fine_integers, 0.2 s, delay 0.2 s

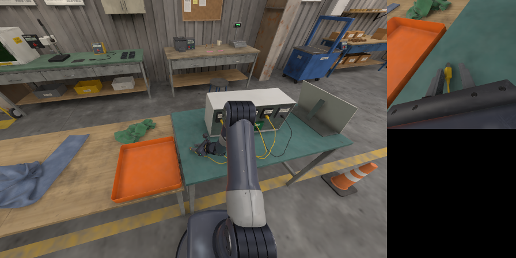R 575 147 31, 49 66 -58, 81 -59 1, 33. Base. Head 0 45. Camera 23 153 760, 71 0 -70, 0 -100 0
57531,14710,3099,-22062,-11212,-11460,3287,0,0,0,-7,7806

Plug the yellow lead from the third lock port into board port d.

57515,14606,3805,-22065,-11209,-11457,4185,-2,2,0,14,7803
